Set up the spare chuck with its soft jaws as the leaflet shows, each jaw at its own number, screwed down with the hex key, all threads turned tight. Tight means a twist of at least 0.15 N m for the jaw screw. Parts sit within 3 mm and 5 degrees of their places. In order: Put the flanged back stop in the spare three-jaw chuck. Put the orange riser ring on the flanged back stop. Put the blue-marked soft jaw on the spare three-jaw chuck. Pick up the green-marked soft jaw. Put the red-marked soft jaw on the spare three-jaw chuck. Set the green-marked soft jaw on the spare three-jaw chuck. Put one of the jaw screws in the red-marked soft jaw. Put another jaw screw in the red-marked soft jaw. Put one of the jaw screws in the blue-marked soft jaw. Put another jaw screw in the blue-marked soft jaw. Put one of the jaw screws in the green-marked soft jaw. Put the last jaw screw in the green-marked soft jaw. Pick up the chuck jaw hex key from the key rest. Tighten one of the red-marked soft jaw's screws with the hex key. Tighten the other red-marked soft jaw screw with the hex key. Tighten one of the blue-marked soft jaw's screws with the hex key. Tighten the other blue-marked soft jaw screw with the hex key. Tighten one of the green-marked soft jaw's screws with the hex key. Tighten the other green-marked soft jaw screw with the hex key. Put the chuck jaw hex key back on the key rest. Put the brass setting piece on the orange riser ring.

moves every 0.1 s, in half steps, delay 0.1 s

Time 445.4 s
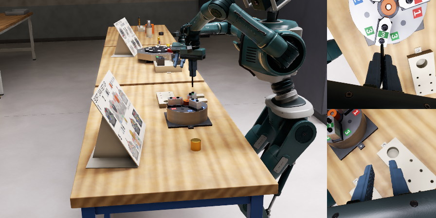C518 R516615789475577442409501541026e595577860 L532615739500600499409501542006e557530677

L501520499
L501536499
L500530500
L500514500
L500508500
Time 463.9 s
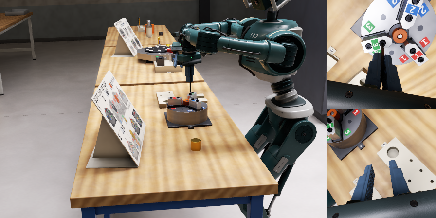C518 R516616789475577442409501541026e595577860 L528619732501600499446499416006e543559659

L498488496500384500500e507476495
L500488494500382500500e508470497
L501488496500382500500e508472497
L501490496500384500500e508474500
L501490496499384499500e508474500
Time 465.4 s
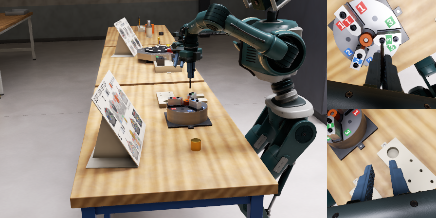C518 R516615789474577442409501541026e595577860 L530615730500600499549501587006e552537664

L500498503500384500500e521466525
L500500503500384500500
L499500504500382500500e524468530
L497500506500382500500
L496500504500384500500e511488515
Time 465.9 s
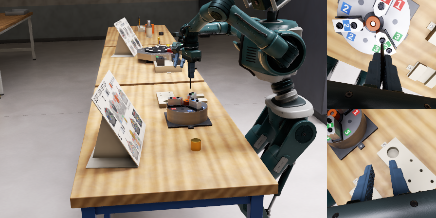C518 R516616789475577442409501541026e595577860 L530615732500600499435501576006e558528671

L496500502499392501500e499502501
L499500501500432500500
hold
hold
hold
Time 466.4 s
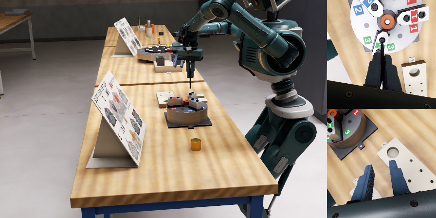C518 R516615789474577442409501541026e595577860 L529615732501600499406501533006e558528672

L500520500
L500536500
L500530500
L500514500
L500508500
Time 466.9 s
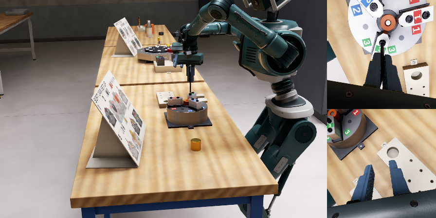C518 R516616789475577442409501541026e595577860 L529621732501600499406501533006e556531673

L500508500
hold
hold
hold
L501500499501548501500
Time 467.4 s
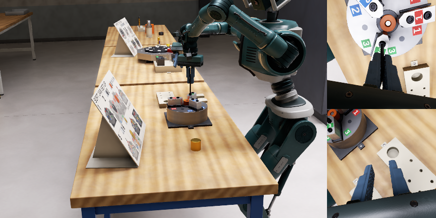C518 R516615789474577442409501541026e595577860 L529622732500600499406501533006e556531673

L503500497501598501500e483522474
L504500496500616500500
L504500496500616500500
L501500496500616500500e482532473
L501500496500616497500
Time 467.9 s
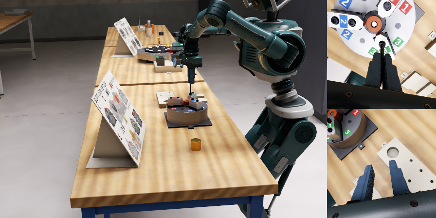C518 R516615789474577442409501541026e595577860 L530622731499600499479501598006e551539665

L498500496499618499500e486530479
L498500496500618500500
L498500496500616500500e488528484
L496498496501616499500
L496498499500618500500e491526486
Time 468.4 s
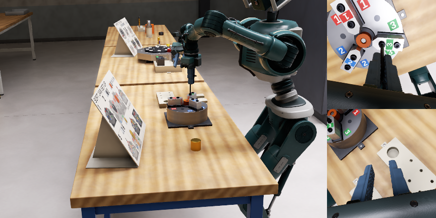C518 R516615789474577442409501541026e595577860 L530622730500600499571501570006e547547660

L496500499500618500500
L494500500500616500500e493522493
L494500500500616500500
L496500502501618501500e494522495
L494500503501618501500
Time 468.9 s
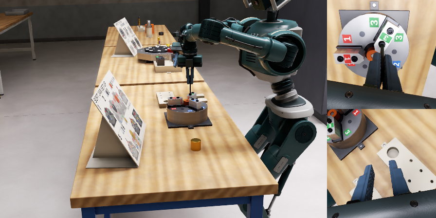C518 R516616789475577442409501541026e595577860 L528622729500600499590499457006e545554658

L496500504500618500500e494520500
L497500506500618500500
L497500506501616501500e496516499
L499500507503616500500
L500500506500618500500
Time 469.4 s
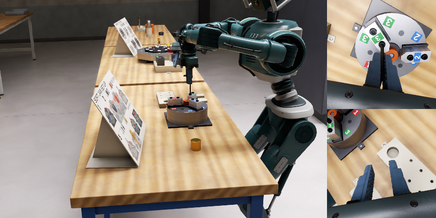C518 R516615789474577442409501541026e595577860 L527622731501600499502499400006e543560659

L502500507500618500500e497512503
L503500506501618501500
L503498506503608500500
L500492503501568499500
L500488503
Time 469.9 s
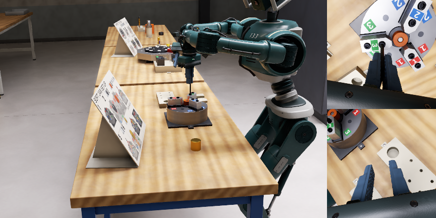C518 R516616789475577442409501541026e595577860 L528622732501600498419499441006e543563660

L500490500501504501500
hold
hold
hold
L500494500500450500500e503482503
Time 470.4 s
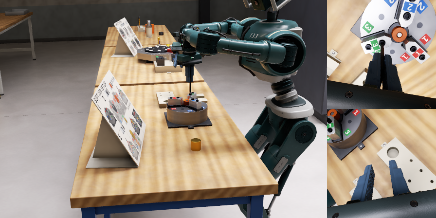C518 R516615789474577442409501541026e595577860 L528620732500600499418499443006e543563659

L499490499500400500500
L497488497500384500500
L497488494500384500500e506476500
L500488494500384500500e507472498
L501488496500384500500e507474498
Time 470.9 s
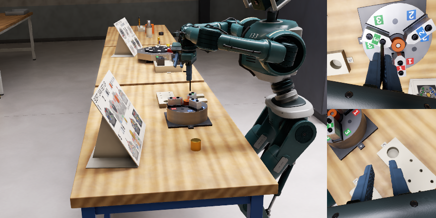C518 R516615789475577442409501541026e595577860 L527618731500600499496499400006e544556659

L501490496501384499500e508474497
L503490494501382499500e510472498
L504492496499382499500e508474500
L503496497499382499500e509476502
L503500500500384500500
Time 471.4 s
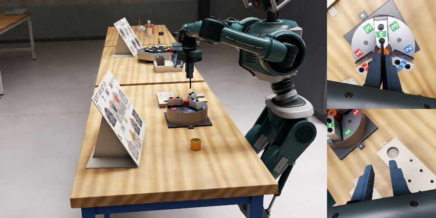C518 R516615789474577442409501541026e595577860 L528615730501600499592499462006e547549659

L504502498500384500500e512472505
L506500500500384500500
L507500501500382500500e512470511
L506500503500382500500
L503500503500384500500e515468513
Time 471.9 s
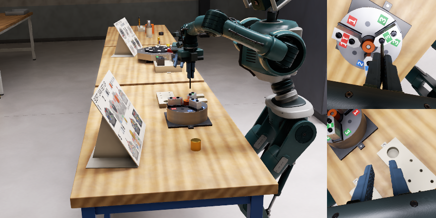C518 R516615789474577442409501541026e595577860 L530615730500600499576501565006e550542661

L503500503500384500500
L502498504500384500500e518466519
L500500506500382500500
L499500504500382500500e521466525
L499500504500384500500
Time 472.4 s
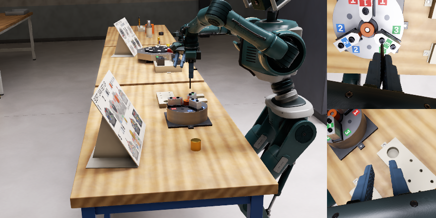C518 R516615789474577442409501541026e595577860 L530615731500600499486501599006e555533667

L499500504500384500500e523468529
L497500503500384500500
L496498502500392500500e511486515
L497500500499432501500
L500500500500476500500
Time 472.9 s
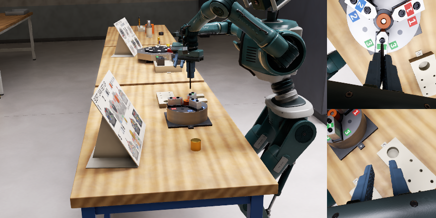C518 R516615789474577442409501541026e595577860 L529615732500600499408501539006e558527672

L500500500500496500500
hold
hold
L500520500
L501536501
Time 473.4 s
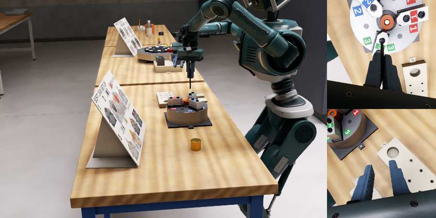C518 R516615789474577442409501541026e595577860 L529618732500600498406501535006e558528673

L501530501
L500514500501500501500
L500508500
L500506500
L500506500
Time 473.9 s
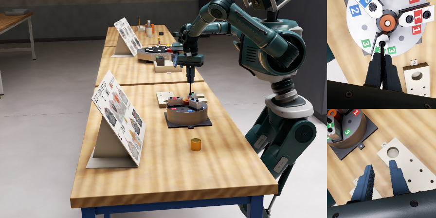C518 R516615789474577442409501541026e595577860 L529622732500600499406500534006e557530674

hold
hold
hold
L501498499500550500500
L504498498500600500500e482526473
L504500496501616499500
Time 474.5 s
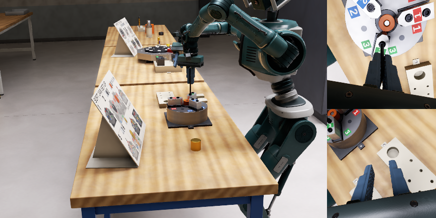C518 R516616789475577442409501541026e595577860 L530622732499600499425500566006e555533671

L503500497501616499500e479532470
L501500496500616500500
L501500496500616500500e483530477
L500500494501616499500
L498500496501616499500e486532479
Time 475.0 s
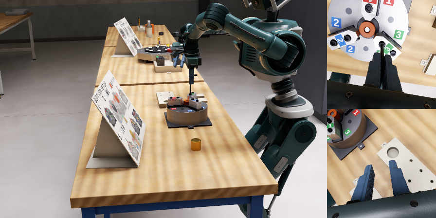C518 R516615789474577442409501541026e595577860 L530622730500600499514501599006e549542663

L498500496500616500500
L497498497500616500500e490528488
L496498499500618500500
L496500499500618500500e491524492
L494500500500616500500
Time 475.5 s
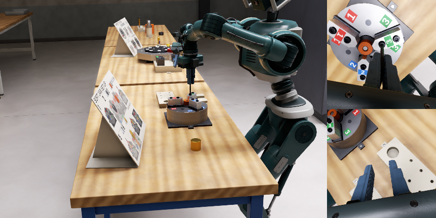C518 R516615789475577442409501541026e595577860 L529622729501600499598500521006e546549660

L494500500500616500500
L496500502501618501500e493524493
L494500503501618501500
L496500504500616500500e494520500
L496500504500616500500
